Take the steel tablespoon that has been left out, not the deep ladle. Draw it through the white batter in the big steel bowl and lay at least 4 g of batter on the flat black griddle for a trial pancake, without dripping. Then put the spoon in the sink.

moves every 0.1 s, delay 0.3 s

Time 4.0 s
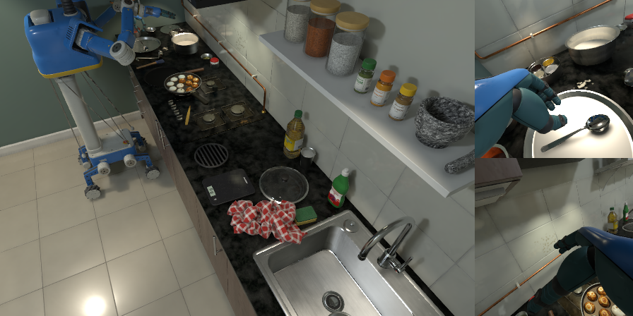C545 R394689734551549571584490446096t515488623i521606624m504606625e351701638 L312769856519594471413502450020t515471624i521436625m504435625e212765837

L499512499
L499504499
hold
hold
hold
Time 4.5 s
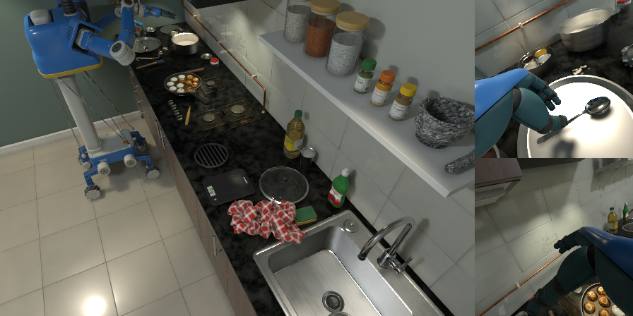C545 R394689734551549571584490446096t515488623i521606624m504606625e351701638 L310780857514595472411500454021t515471624i521435625m504435625e209766834

hold
L499498499
L499497499
hold
L499497499
L499498499
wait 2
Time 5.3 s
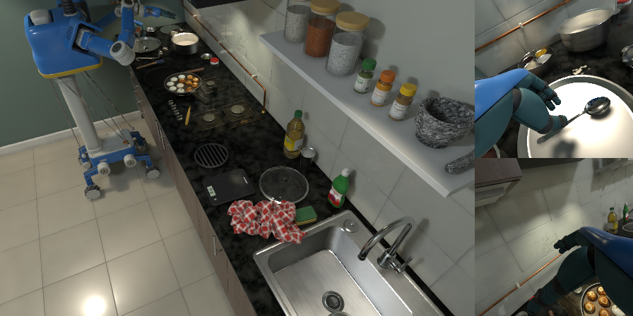C545 R394689734551549571584490446096t515488623i521606624m504606625e351701638 L310780857514595472411500454021t515471624i521435625m504435625e209766834

L500501499500500503500
L501504499500500506500
L502507499500501509500
L503509499500501512500
L503511498500502515500
L504512498500502517500
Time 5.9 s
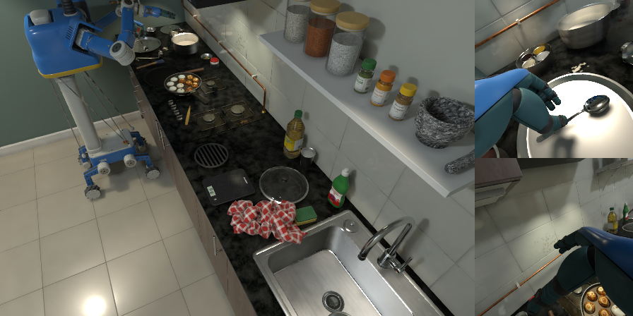C545 R393689734551549571584490446096t515488623i521606624m504606625e351701638 L310781857510596472411496454021t515471624i521435625m504435625e210766835

L504513498500502517500
L504513498500501516500
L503513498500501514500
L502513499500501511500
L500512499500501507500
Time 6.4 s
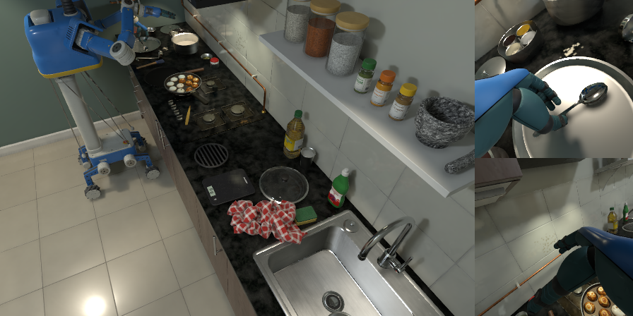C545 R394689734551549571584490446096t515488623i521606624m504606625e351701638 L311788856482594472414471457021t515471624i521435625m504435625e220761843

L500512499
L499510499
L499507499
L498506499m500498501
L498505499500500501500i500498501m500497501
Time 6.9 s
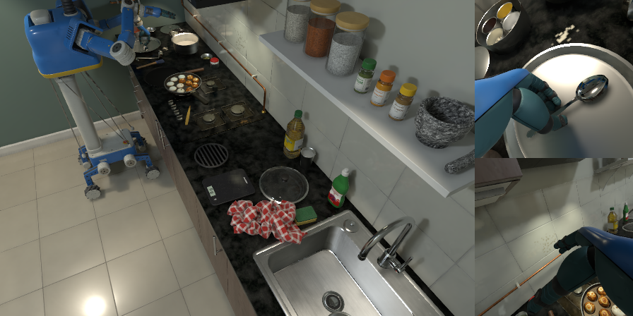C545 R394689734551549571584490446096t515488623i521606624m504606625e351701638 L312794856469591472419459458020t515471624i521436625m504437625e227760845

Lm500495502
hold
Li500496501m500494502
L497504499t500495500i500502501m500502502
L497502499
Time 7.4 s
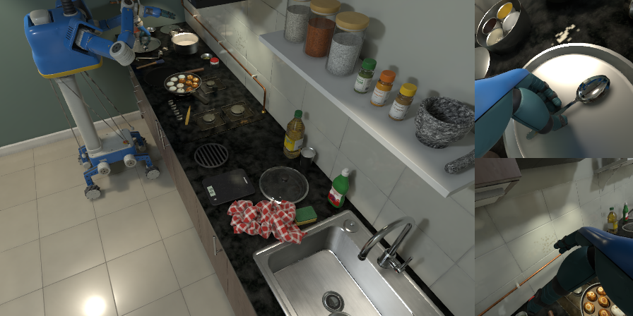C545 R394689734551549571584490446096t515488623i521606624m504606625e351701638 L312795856469591473419460458018t515471624i521438625m504438624e228760845

Lt500495500i500503501m500503501
Lt500496500i500504500m500504500
Lt500496500i500505500m500504500
Lt500496500i500504500m500504500
L498500499t500501500i500504501m500498501
Lt500496499i500501500m499500500
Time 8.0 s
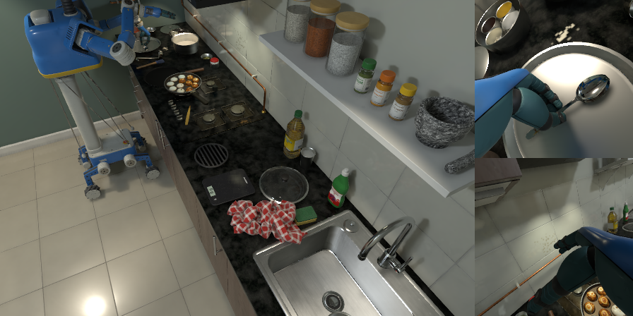C545 R394689734551549571584490446096t515488623i521606624m504606625e351701638 L312795856469591472419459458007t515466624i521444625m504444625e228760845

Lt501488496i500505497m500502499
Lt502481493i499509494m500505497
Lt502480492i499510494m501506497
Lt502483494m500506498
hold
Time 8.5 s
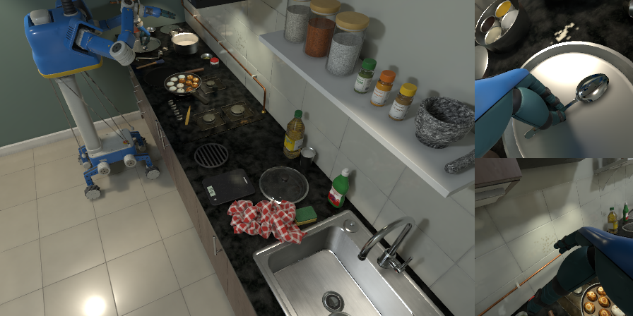C545 R394689734551549571584490446096t515488623i521606624m504606625e351701638 L312795856469591472419459458001t515463624i521448625m504445625e227760845

hold
Lm501506497
L499498500
L499495500
L501491499500501500500
L503487498500503499500
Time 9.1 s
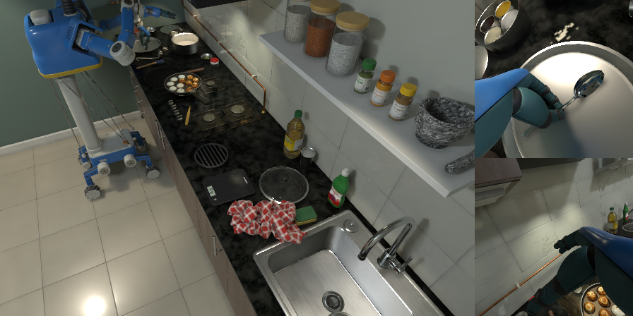C545 R394689734551549571584490446096t515488623i521606624m504606625e351701638 L312795856469591472419459458000t515460623i520449624m504446625e227760845

L508484495500508499500
L515481493501514499500
L523479490501521499500
L529479487501527499500
L533480485501531499500
